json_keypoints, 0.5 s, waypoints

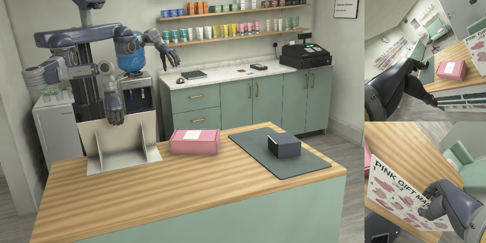R 471 -240 1093, -33 20 -92, 79 -48 -39, 34, tips 15 22 124, 21 72 125, 4 72 125, -13 72 122, -27 74 109. L 413 224 1238, 32 -12 -94, -88 32 -34, 96, tips 15 12 123, 21 -104 125, 4 -106 126, -13 -106 121, -27 -101 104. Base. Camera 1536 -1084 1555, -59 72 -35, 79 60 -8
{"right": {"points": [511.0, -264.7, 1203.5, 449.8, -227.2, 1103.5, 492.5, -253.4, 1082.3], "thumb": [15.4, 22.2, 124.2], "index": [20.9, 71.6, 125.2], "middle": [3.9, 71.7, 124.9], "ring": [-12.8, 72.2, 121.6], "little": [-27.3, 74.0, 109.3]}, "left": {"points": [374.2, 237.8, 1350.5, 361.5, 242.3, 1217.9, 463.8, 204.7, 1257.5], "thumb": [14.8, 12.4, 122.9], "index": [21.2, -104.4, 124.7], "middle": [3.8, -106.2, 125.6], "ring": [-12.9, -106.4, 121.1], "little": [-27.5, -101.0, 104.0]}, "base": [0.0, 0.0, 0.000]}

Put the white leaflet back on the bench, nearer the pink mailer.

{"right": {"points": [527.1, -278.5, 1238.9, 461.3, -238.2, 1141.2, 513.2, -270.0, 1115.5], "thumb": [15.4, 16.2, 124.2], "index": [20.9, 77.6, 125.2], "middle": [3.9, 77.7, 124.9], "ring": [-12.8, 78.2, 121.6], "little": [-27.3, 80.0, 109.3]}, "left": {"points": [374.4, 238.4, 1350.4, 361.7, 243.0, 1217.8, 464.0, 205.4, 1257.4], "thumb": [14.9, 12.0, 123.4], "index": [21.2, -105.4, 124.6], "middle": [3.9, -106.3, 125.5], "ring": [-12.8, -106.6, 121.1], "little": [-28.3, -104.1, 101.8]}}
